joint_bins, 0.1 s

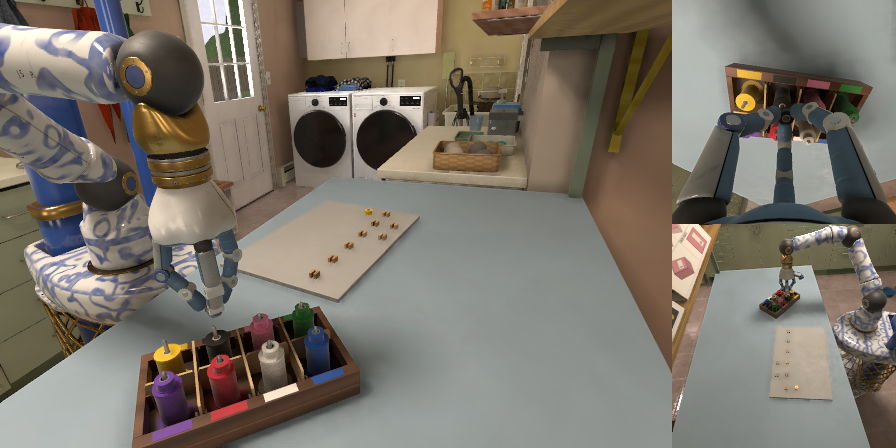R joints 61 49 81 91 -48 83 -13, 523 -106 113, -1 0 -100, 81 59 0, 13, tips 0 -12 146, 14 8 147, -12 8 147. Torso joints 484. Base. Camera 876 -316 365, -55 74 -39, 81 58 -5

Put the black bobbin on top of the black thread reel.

127 129 127 127 127 128 128 0 129 128 128 127 128 127 128 129 128 128 128 128 128
